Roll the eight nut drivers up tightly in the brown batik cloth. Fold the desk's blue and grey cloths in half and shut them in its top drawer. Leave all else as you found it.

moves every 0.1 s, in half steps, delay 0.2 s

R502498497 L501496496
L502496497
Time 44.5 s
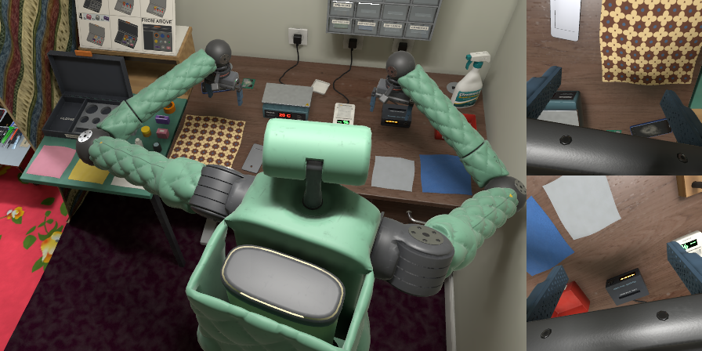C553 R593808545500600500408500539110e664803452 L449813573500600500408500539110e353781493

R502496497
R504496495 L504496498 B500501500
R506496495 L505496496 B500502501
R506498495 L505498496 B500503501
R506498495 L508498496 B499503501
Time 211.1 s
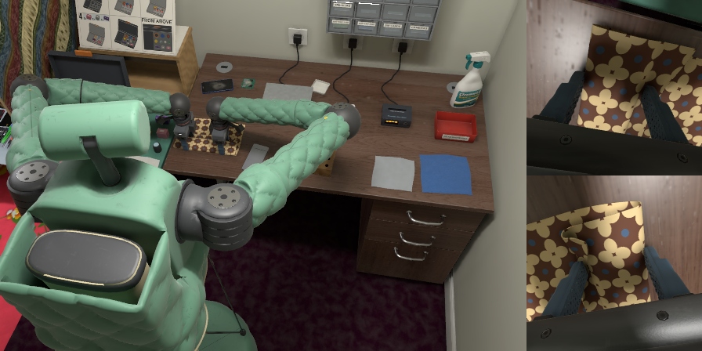C553 R442871565500600500482500402063e546775506 L405871572500600500518500598064e290770547

R501500498
hold
hold
hold
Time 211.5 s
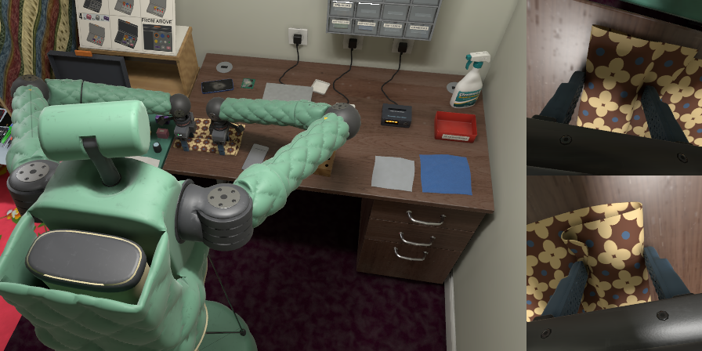C553 R442871565500600500482500402063e546775506 L405872572500600500518500598064e290771547

hold
R501496496500500500493 L500496497500500500493
R499496494 L499494494
R499496494 L499494494
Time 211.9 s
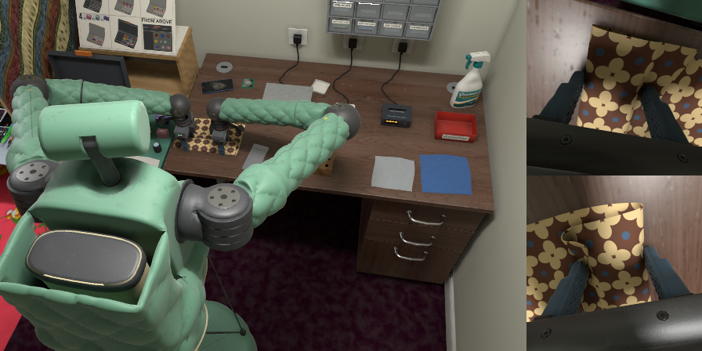C553 R442871565500600500482500402063e546775506 L405872572500600500518500598064e290771546

R500496493 L499494494501502498500
hold
hold
hold
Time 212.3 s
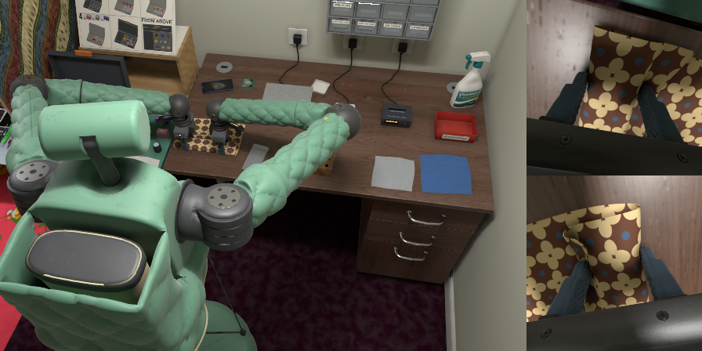C553 R442871564500600500482500402056e546775505 L405871571501600500519500598057e289770546

hold
hold
R500498497500500500493 L501498496502500501493
R499498494 L500498493500498503500
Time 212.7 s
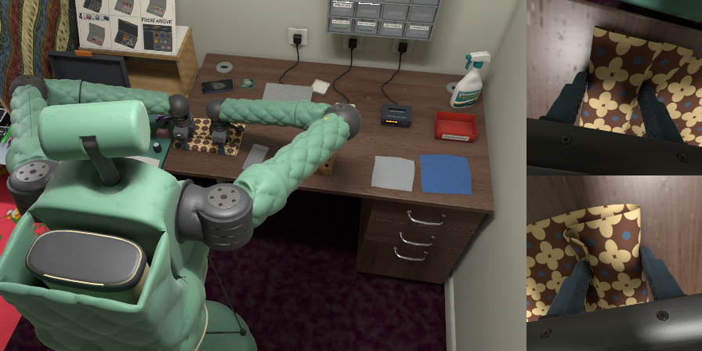C553 R442871564500600500482500402056e546775505 L405871571501600500519500598057e289770546

R499498494
R501498496503502500500 L501498496
L501498496
R500498497500500500500
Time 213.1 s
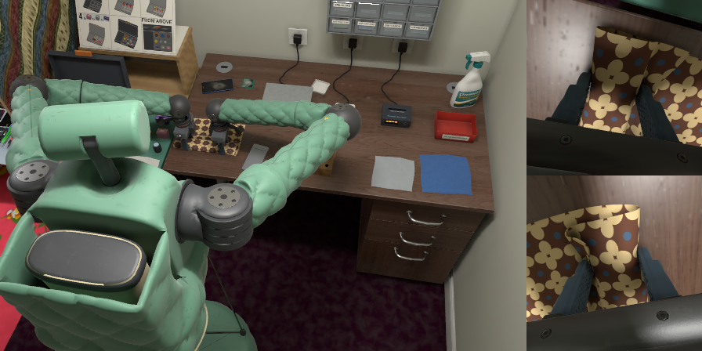C553 R442871563500600500482500402051e546775505 L405871571499600500518500598051e289771546

hold
hold
hold
hold
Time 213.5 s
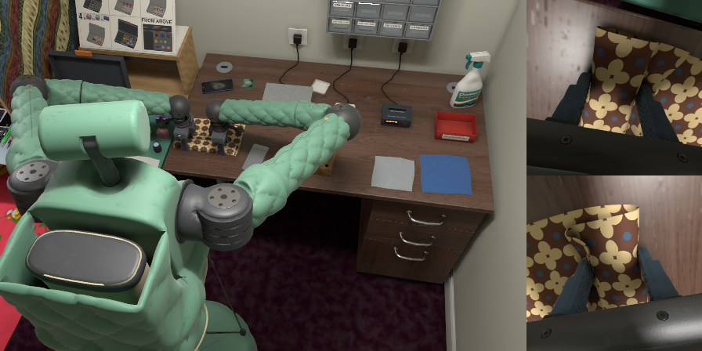C553 R442871563500600500481500402051e546775505 L405871570499600500518500598051e289771546

R501498496500500500493 L499496494500500500493
hold
R499496494 L499496494498502499500
R499496492
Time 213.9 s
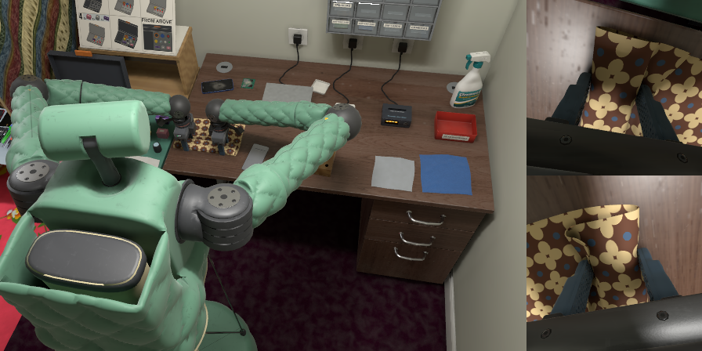C553 R442871563500600500482500402046e546775505 L405871570499600500518500598051e289771546

hold
L500498497
R501498498
hold
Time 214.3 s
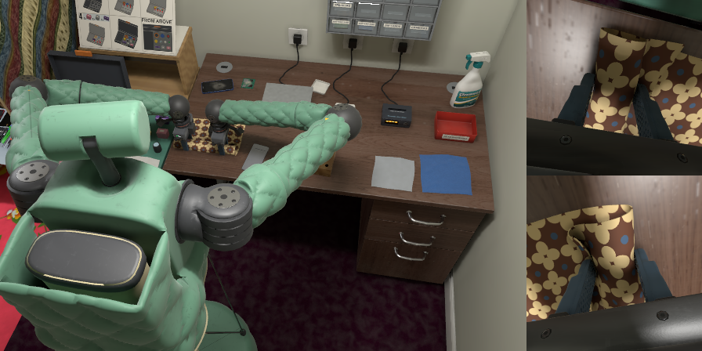C553 R441871562500600500481500402044e547775505 L405871569500600500519500598044e289771546

hold
R500496497500500500494 L500496497500500500494
R501496496 L501496496
R499498494 L501498496
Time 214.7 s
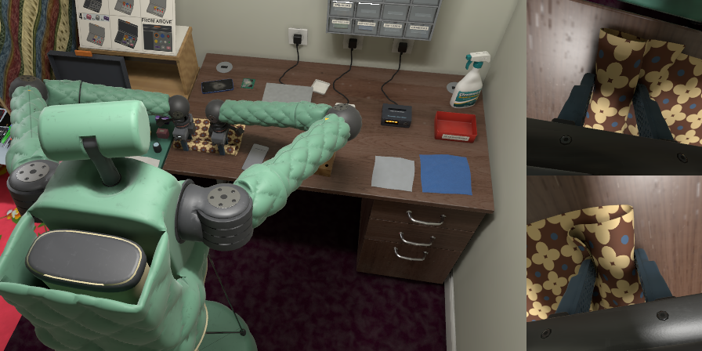C553 R441871562500600500481500402044e547775505 L405871569500600499519501598044e289771546

R499498494 L499498494502500501500
hold
hold
hold
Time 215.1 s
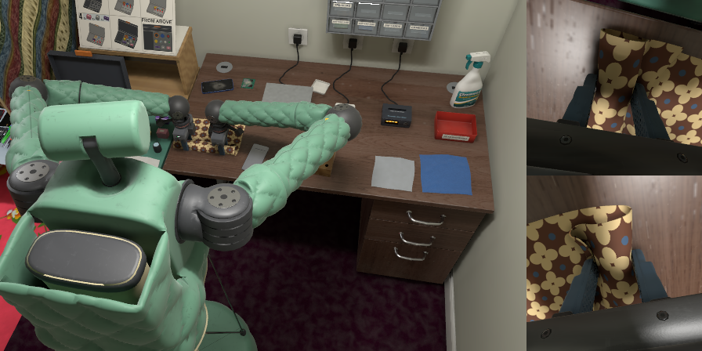C553 R441871562500600500481500402039e547775505 L404871569500600500519500598038e289771546

R502498497500500500493 L501498496500500500494
R501498496
R499498494 L501498496
R501498496
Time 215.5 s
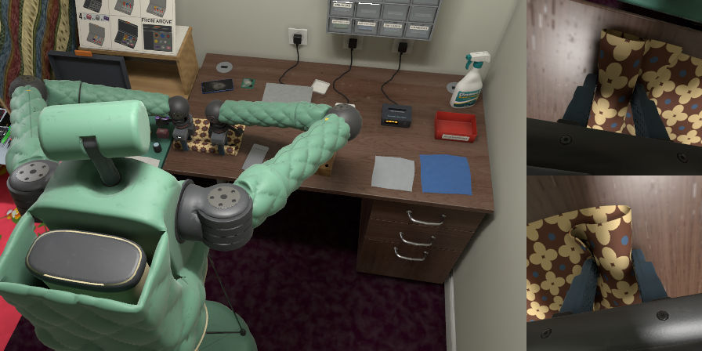C553 R441871561500600500482500402038e547775505 L404871568500600500519500598037e288771546

L500498493
L500496497501500498500
hold
L500498497500500500500
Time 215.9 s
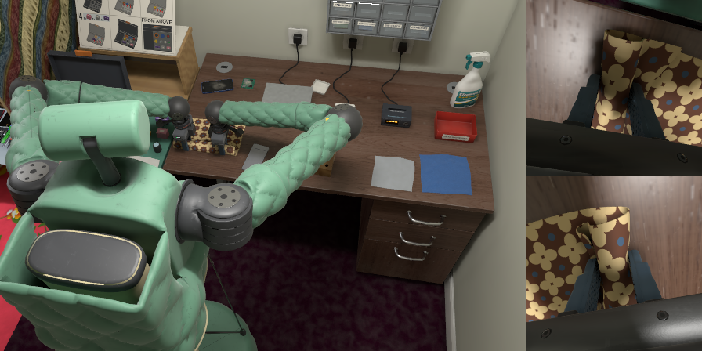C553 R441871561500600500482500402032e547775505 L404871568500600500519500598032e288771546

hold
hold
hold
R500496497500500500494 L501496496500500500494
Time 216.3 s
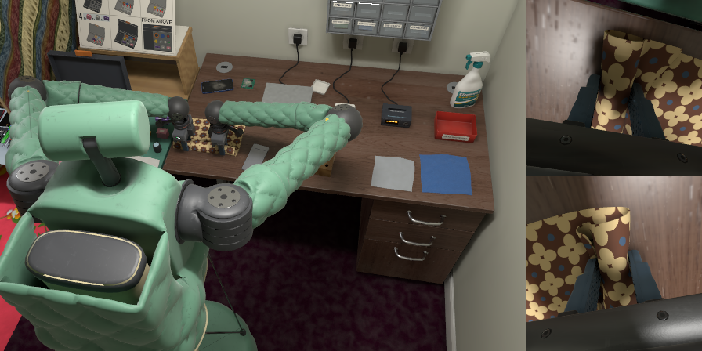C553 R441871561500600500481500402032e547775505 L404871568500600500518500598032e288771546

R499496494
L499496494
R499498494
hold
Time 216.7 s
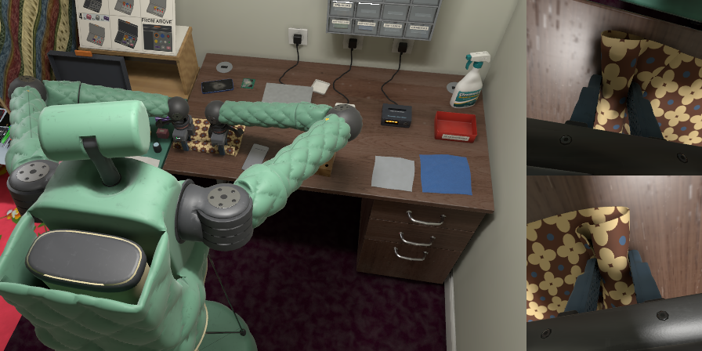C553 R441871560500600500482500402027e547775505 L404871568500600500518500598027e288771545

hold
hold
hold
hold
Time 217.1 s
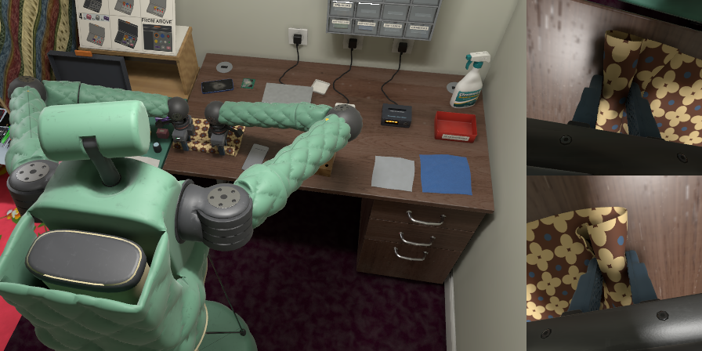C553 R441871560500600500482500402027e547775504 L404871567500600500518500598027e288771545

R501498498502500501496 L501498496500500500496
hold
R501500496 L501498496
L499500494499502502500
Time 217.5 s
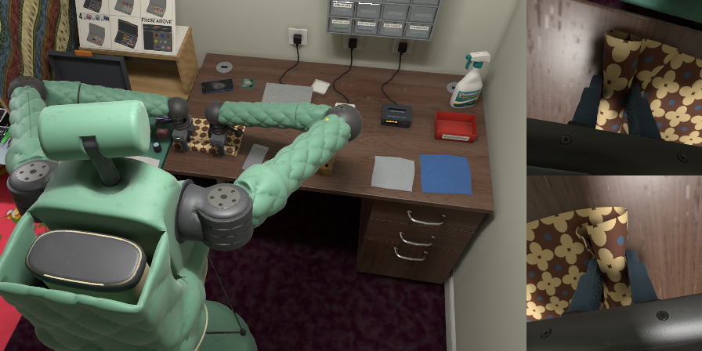C553 R441871560500600500482500402026e547775504 L404871567500600500518500598026e288771545

hold
hold
hold
hold
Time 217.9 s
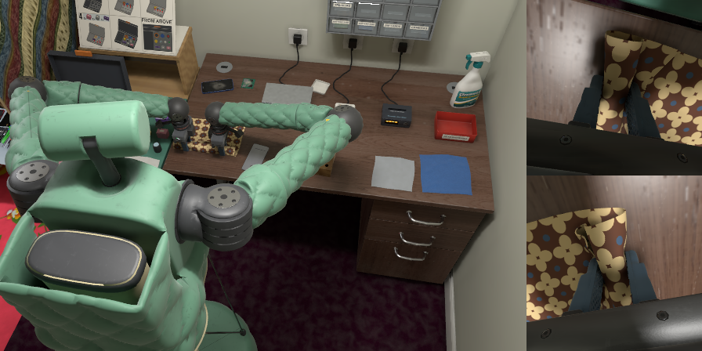C553 R441871560500600500482500402026e547776504 L404871567500600500519500598026e288771546

hold
R500498500500502500500
hold
hold
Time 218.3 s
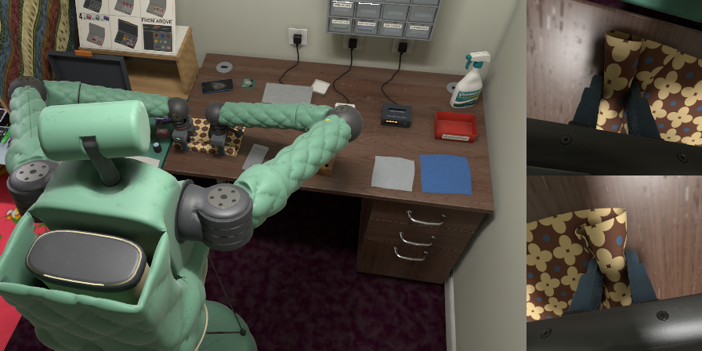C553 R441871560500600500482500402026e547776504 L404871567500600500519500598026e288771546

R500496500494502501500 L501496496493500502500
R500494500486502502500 L501494496486500502500
R500494500482502504500 L501494498482500504500
R500494500482502504500 L501494498482502504500
